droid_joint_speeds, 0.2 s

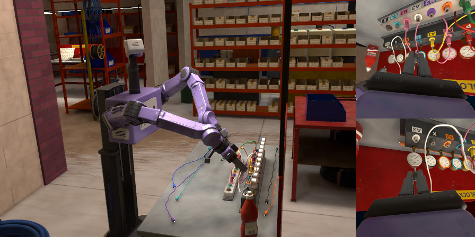R joints 117 36 40 69 -39 -33 -11, 742 -273 200, 62 27 -74, -48 87 -9, 13. L joints 127 -10 39 82 -79 -34 81, 627 -76 174, 64 -18 -74, 37 92 10, 13. Torso joints 677. Base. Camera 1113 -1666 859, -42 86 -29, 91 42 -5

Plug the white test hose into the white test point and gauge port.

[-0.21, 0.00, -0.13, 0.16, -0.19, 0.81, 0.09, 1.00, -0.49, 0.18, 0.09, 0.13, -1.73, -0.41, 1.80, 1.00, 0.002, 0.000, 0.000, 0.00]
